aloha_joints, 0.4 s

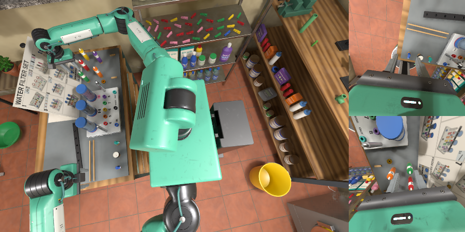R joints 80 65 -73 90 -94 98 104, 599 -476 1093, 0 0 -100, 99 17 0, 42. L joints 93 38 -83 121 -84 96 89, 465 118 1131, 0 0 -100, 11 -99 0, 50. Torso joints 719. Base. Camera 73 113 1836, -2 -31 -95, -99 10 -1
[1.620, 0.665, -1.449, 2.106, -1.460, 1.681, 1.556, 0.45, 1.396, 1.142, -1.268, 1.577, -1.643, 1.712, 1.821, 0.38, 0.719, 0.000, 0.000, 0.000]

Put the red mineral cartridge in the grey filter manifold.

[1.619, 0.666, -1.450, 2.106, -1.461, 1.681, 1.556, 0.45, 1.377, 1.164, -1.280, 1.365, -1.679, 1.665, 1.558, 0.38, 0.718, 0.000, 0.000, 0.000]
